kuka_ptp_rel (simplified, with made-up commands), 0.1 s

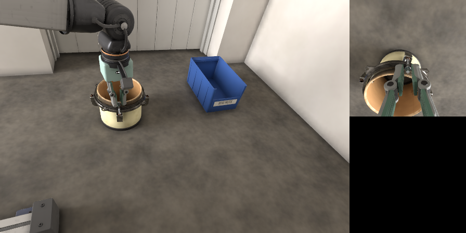R joints -22 75 247 248 0 -75 -78, 908 338 155, 0 0 -100, -99 -16 0, 13. Torso joints 142. Base. Camera 859 -141 555, 32 65 -69, 94 -32 13

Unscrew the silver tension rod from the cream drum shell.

PTP_REL {A1 0.00, A2 0.02, A3 -0.1, A4 -0.1, A5 0.01, A6 -0.03, A7 12.08}
